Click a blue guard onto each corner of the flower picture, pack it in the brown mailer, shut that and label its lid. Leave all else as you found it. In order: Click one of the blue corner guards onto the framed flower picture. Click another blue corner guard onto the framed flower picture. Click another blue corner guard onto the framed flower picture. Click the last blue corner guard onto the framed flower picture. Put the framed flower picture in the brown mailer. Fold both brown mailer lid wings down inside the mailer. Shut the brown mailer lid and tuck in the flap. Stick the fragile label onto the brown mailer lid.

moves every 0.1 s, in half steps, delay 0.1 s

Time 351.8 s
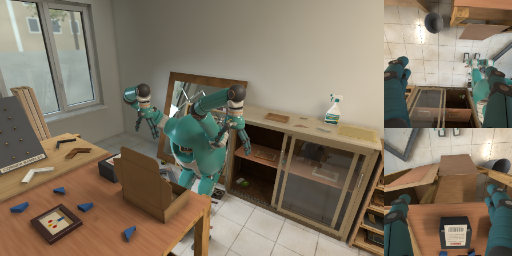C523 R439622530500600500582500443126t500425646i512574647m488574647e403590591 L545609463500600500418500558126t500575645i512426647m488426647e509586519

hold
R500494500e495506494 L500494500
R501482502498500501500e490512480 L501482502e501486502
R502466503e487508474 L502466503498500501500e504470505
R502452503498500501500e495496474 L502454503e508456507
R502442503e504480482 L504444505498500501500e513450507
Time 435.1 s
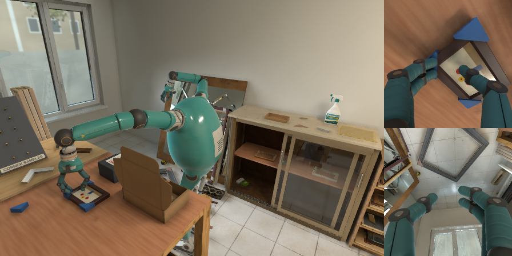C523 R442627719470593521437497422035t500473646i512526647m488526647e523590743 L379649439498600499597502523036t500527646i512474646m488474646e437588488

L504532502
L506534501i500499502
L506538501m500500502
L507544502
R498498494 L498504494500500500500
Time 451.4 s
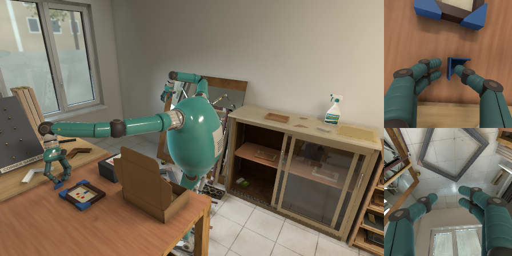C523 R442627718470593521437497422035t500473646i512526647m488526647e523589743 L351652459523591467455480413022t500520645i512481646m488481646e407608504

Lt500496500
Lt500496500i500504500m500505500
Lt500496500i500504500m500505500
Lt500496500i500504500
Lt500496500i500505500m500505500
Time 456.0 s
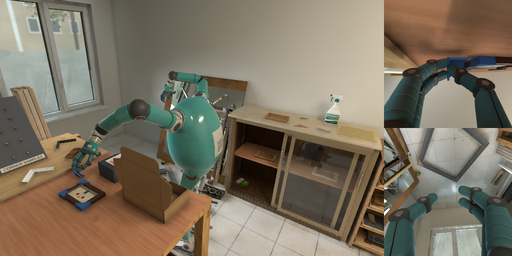C523 R442627718470593521437497422035t500473646i512526647m488526647e523589743 L364650476471559424591494460000t500508644i512493646m488493646e439578492

hold
Lt500493497i500505498m500507497
Lt500497499i500502499m500503499
Lt500501500i500499500m500499500
Lt500502500i500498500m500498500
Lt500503500i500497500m500497500
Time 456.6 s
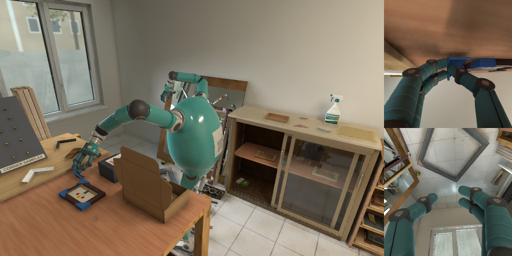C523 R442627718470593521437497422035t500473646i512526647m488526647e523589743 L364650476471559425591494460000t500509645i512492646m488493647e439578492

Lt500504500i500496500m500496500
Lt500512500i500488500m500488500
Lt500515500i500484500m500484500
Lm500486500
hold
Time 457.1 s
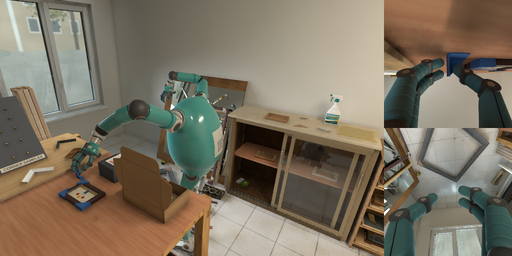C523 R442627718470593521437497422035t500473646i512526647m488526647e523589743 L364650476471559425591494460020t500519645i512483646m488483647e439578492

hold
hold
hold
hold
L503500510t500501501
L508500519
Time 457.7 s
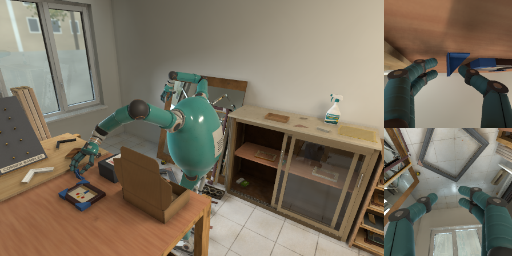C523 R442627718470593521437497422035t500473646i512526647m488526647e523589743 L364650476471559424591494460035t500526645i512474646m488474647e439578492

L509500524
L507500522
L507500522
L507496522
L508480519
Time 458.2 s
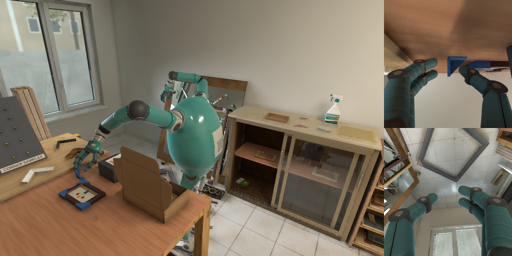C523 R442627718470593521437497422035t500473646i512526647m488526647e523589743 L366650482471559425591494460036t500527646i512474646m488474647e438579491

L507462515
L506450511
L503452508
L501468504
hold
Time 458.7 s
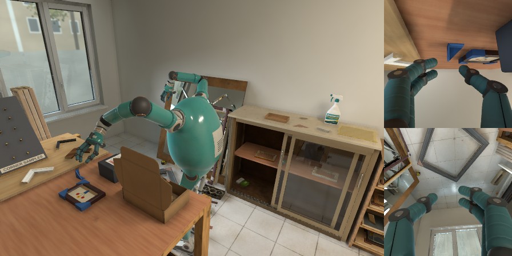C523 R442627718470593521437497422035t500473646i512526647m488526647e523589743 L368639486471559425591494460036t500527646i512474646m488474647e441575492

hold
hold
L498500491522486516500t500495500i500504501m500505500
L498500481548474531500
L499500476557468537500
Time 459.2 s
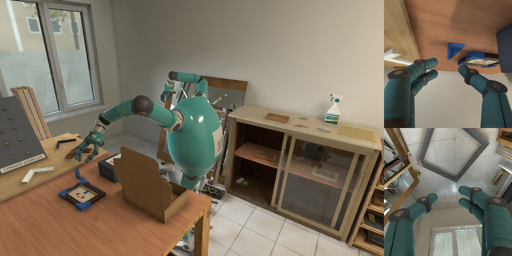C523 R442627718470593521437497422035t500473646i512526647m488526647e523589743 L368639484471565430594505466033t500525646i512475647m488476647e443573493

L500500474559464533500t500496499i500502499
L499502476558462528500t500499500i500502500e541498491
L497500477558460526500i500501500
L497502477557460521500
L497502474558458518500
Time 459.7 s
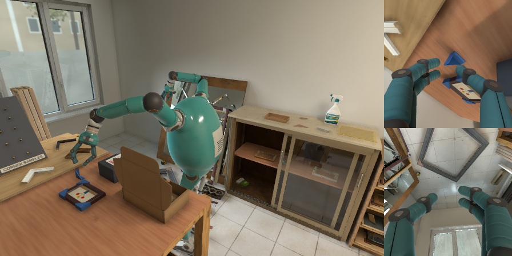C523 R442627718470593521437497422035t500473646i512526647m488526647e523589743 L367640478469587461591539512026t500522646i512479647m488479647e456569492

L497502477557456514500
L497502477557454511500
L497502477558454506500
L497502477557454501500
L497502477557454498500
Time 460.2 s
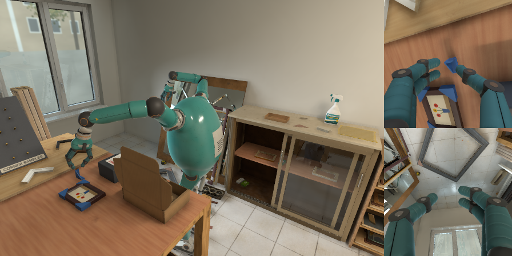C523 R442627718470593521437497422035t500473646i512526647m488526647e523589743 L366640472468595498571526566026t500522646i512479647m488479647e458574488

L498502478553458496500
L497502487533474497500
L498502497512490499500
hold
hold
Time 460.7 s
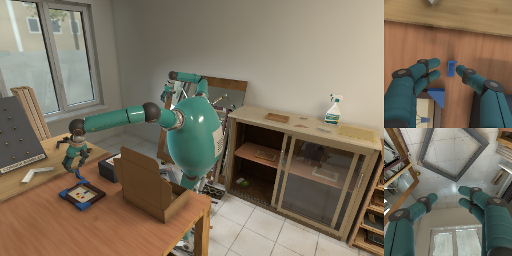C523 R442627718470593521437497422035t500473646i512526647m488526647e523589743 L366641469467593519552500586026t500522646i512479647m488479647e453579486

L502516503500500500500
L504532505
L502536503500498500500
L501532502
L501530502
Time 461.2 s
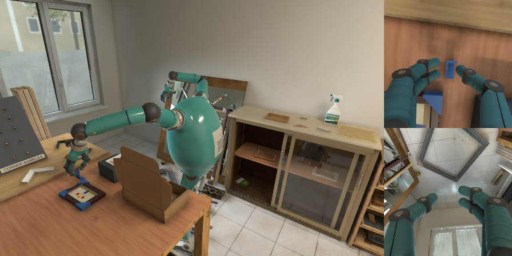C523 R442627718470593521437497422035t500473646i512526647m488526647e523589743 L366647470467593519551500586026t500522646i512479647m488479647e453580486

L501528502
L500518500
hold
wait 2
Lt500494500i500505500m500505500
hold
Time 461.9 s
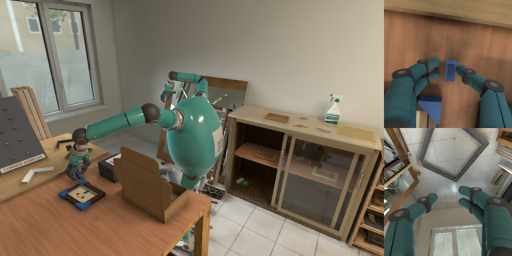C523 R442627718470593521437497422035t500473646i512526647m488526647e523589743 L367651470467593519551500586026t500522646i512479647m488479647e453580486

Lt500494500i500506500m500505500
Lt500494500i500506500m500505500
Lt500494500i500506500m500505500
Lt500494500i500506500m500505500
Lt500494500i500506500m500505500
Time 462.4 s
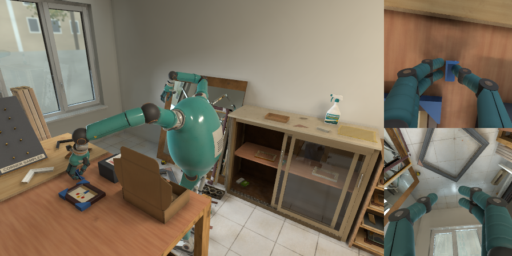C523 R442627718470593521437497422035t500473646i512526647m488526647e523589743 L367651470467593519551500586010t500513646i512486647m488486647e453580486

Lt500494500i500506500m500505500
Lt500495500i500506500m500505500
Lt500499500i500502500m500503500
Lt500495497i500504498m500503498
Lt500491495i500507496m500506497
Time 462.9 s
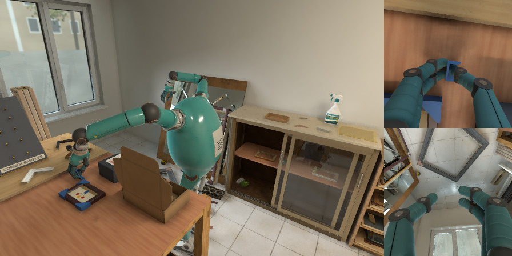C523 R442627718470593521437497422035t500473646i512526647m488526647e523589743 L367651470467593519551500586000t500508647i512492648m488491647e453580486

Lt500487494i500509496m500508496
Lt500489495i500509496
Lt500489495
Lm500509496
hold
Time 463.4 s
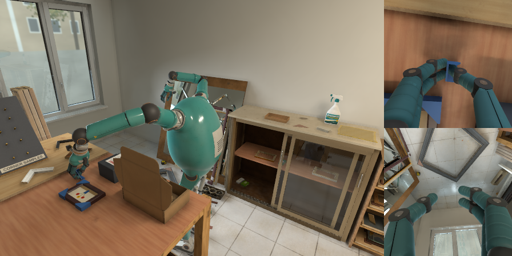C523 R442627718470593521437497422035t500473646i512526647m488526647e523589743 L367651470467593519551500586000t500507645i512492647m488491647e453580486

hold
L497478500
L493462498496500501500
L495470497478492507500
L496488498459484512500
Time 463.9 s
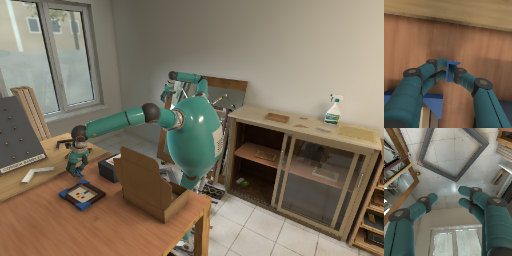C523 R442627718470593521437497422035t500473646i512526647m488526647e523589743 L366647470467593518551502586000t500507645i512492647m488491646e453580486

L496496501448480518500
L493498501446478519500
L493500501450480517500e491444543
L492502499456482515500
L492502499457484516500
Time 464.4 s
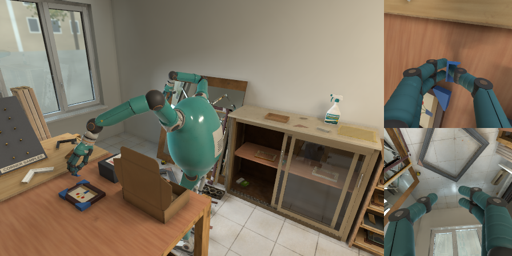C523 R442627718470593521437497422035t500473646i512526647m488526647e523589743 L364645469455583467531549581000t500507645i512492647m488491646e456564496

L492502499457484516500
L490500497456484515500
L489502499452482517500
L489506499451482518500
L492510499467488513500
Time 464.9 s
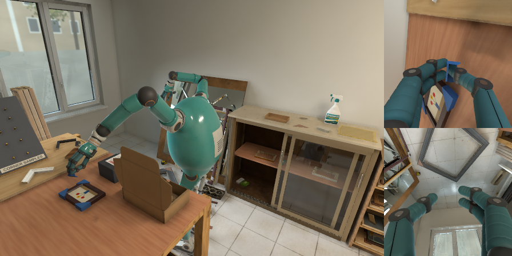C523 R442627718470593521437497422035t500473646i512526647m488526647e523589743 L362646468453559435514578561000t500507645i512492647m488491646e447565497

L494516499
L499518498
L502520499
L500514500500500500500
hold
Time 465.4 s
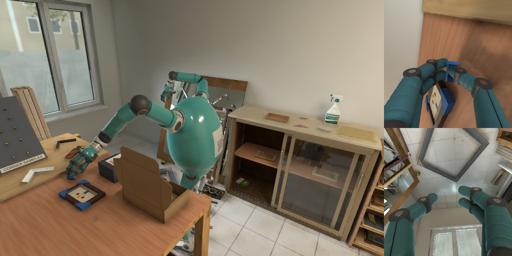C523 R442627718470593521437497422035t500473646i512526647m488526647e523589743 L361650468454546425506587550000t500507645i512492647m488491646e440573494

hold
hold
Lt500495498i500505498m500504499
Lt500501500i500501500m500501500
Lt500502500i500498500m500498500
Lt500502500i500497500m500497500
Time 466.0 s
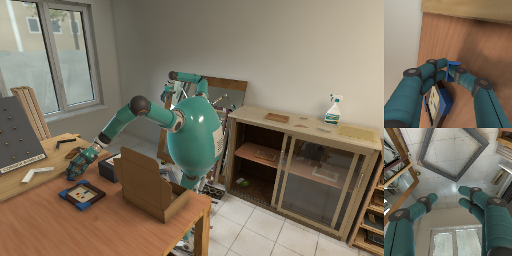C523 R442627718470593521437497422035t500473646i512526647m488526647e523589743 L360650468454546425506587550000t500509646i512492647m488491647e440574494

Lt500503500i500496500m500496500
Lt500507500i500494500m500494500
Lt500506500m500497500
hold
Li500499500
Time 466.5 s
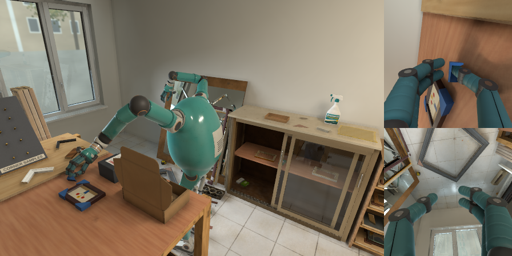C523 R442627718470593521437497422035t500473646i512526647m488526647e523589743 L360650468453546425506587550012t500515646i512485647m488485647e440574494

hold
hold
hold
L506502508t500502500
L511502517
L514502522
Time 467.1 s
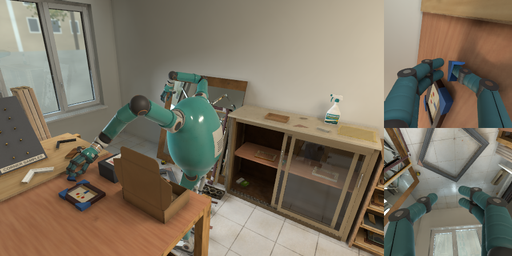C523 R442627718470593521437497422035t500473646i512526647m488526647e523589743 L361650469454547425506586550012t500515646i512485647m488485647e440574494

L514502522t500502500
L513502520
L512498521
L509482518t500502500
L508462514
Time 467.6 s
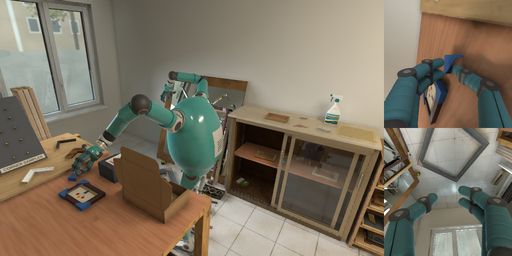C523 R442627718470593521437497422035t500473646i512526647m488526647e523589743 L365649475454547425506586550014t500517646i512485647m488485647e441572495

L507450509t500499500
L505452509
L504470505
hold
hold
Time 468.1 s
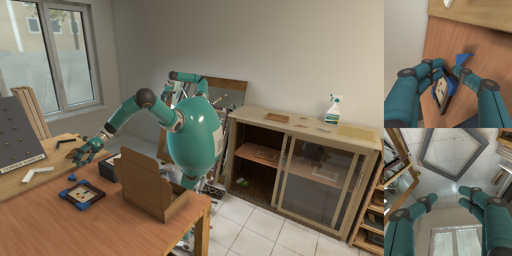C523 R442627718470593521437497422035t500473646i512526647m488526647e523589743 L366640477453546425506587550013t500516646i512485647m488485647e446566497

hold
L456494509515506483500t500504500i500496500m500496500
L412490518531514465500t500512500i500488500m500488500
L407492517542522457500t500512500m500488500
L427496507544528455500
L457498493546532459500
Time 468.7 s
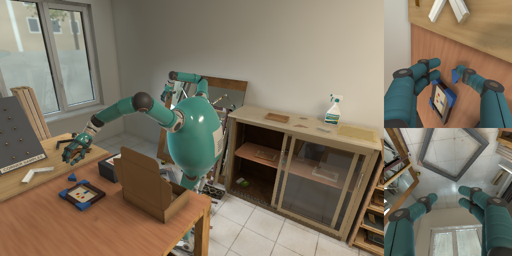C523 R442627718470593521437497422035t500473646i512526647m488526647e523589743 L353639479460568439527572563030t500524646i512477647m488477647e442571495

L485504481550534460500
L512508470551536465500
L534516463551536468500
L557522456551536470500
L567526455550536476500
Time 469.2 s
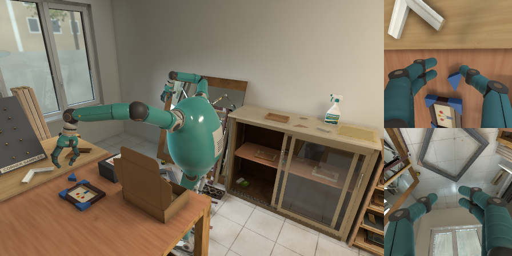C523 R442627718470593521437497422035t500473646i512526647m488526647e523589743 L351641474478597487566525571038t500528646i512473647m488473647e438581491

L545516470533524487500
hold
L501500502
hold
L500502500t500497500i500503499m500503500
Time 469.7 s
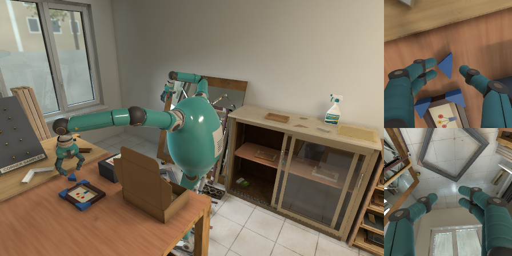C523 R442627718470593521437497422035t500473646i512526647m488526647e523589743 L360644469489598514579500561038t500528646i512473647m488473647e435585489

L502518496t500496499i500504499m500503499
L503536495t500497500i500502500m500503500
L503538498t500496499i500504499m500503499
L500530500t500500501i500500501m500501500
L500516500t500501500i500499500
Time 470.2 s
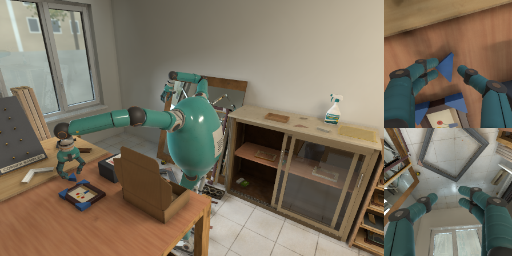C523 R442627718470593521437497422035t500473646i512526647m488526647e523589743 L361650468489599513579500561031t500525645i512476647m488476646e435586489

Li500499500
hold
Lt500496500i500505500m500503500
Lm500504500
Lt500495500i500505500m500504500
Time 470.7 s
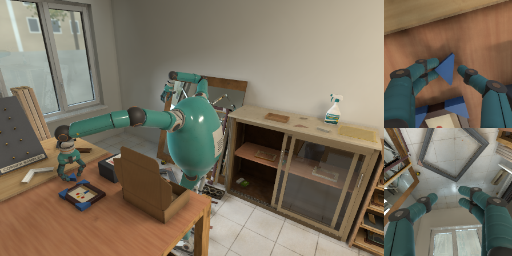C523 R442627718470593521437497422035t500473646i512526647m488526647e523589743 L361652468489599513579501561029t500524645i512478647m488477646e435586489

Lt500495500i500505500m500504500
Lt500495500i500505500m500504500
Lt500495500i500505500m500504500
Lt500499500i500501500m500501500
Lt500495498i500504498m500503499
Lt500491496i500507497m500506498
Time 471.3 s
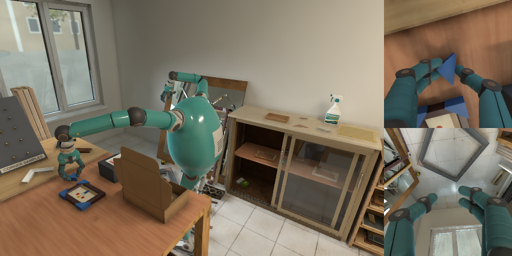C523 R442627718470593521437497422035t500473646i512526647m488526647e523589743 L361652468489599513579501561020t500519646i512482647m488481647e435586489

Lt500489495i500509496m500508497
Lt500490496i500508497
Lt500490496i500509497m500509497
Lm500505498
Lt500496499i500504499m500503499
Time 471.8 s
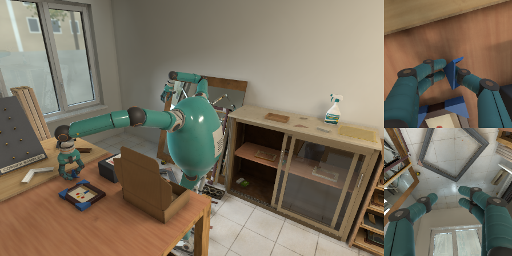C523 R442627718470593521437497422035t500473646i512526647m488526647e523589743 L361652468489599513579501561004t500510642i512490644m488489644e435586489

Lt500498500i500502500m500501500
Lt500500501i500501501m500500501
Lt500501500i500501500m500500501
Li500500499m500500499
Lt500502499i500498499m500498499
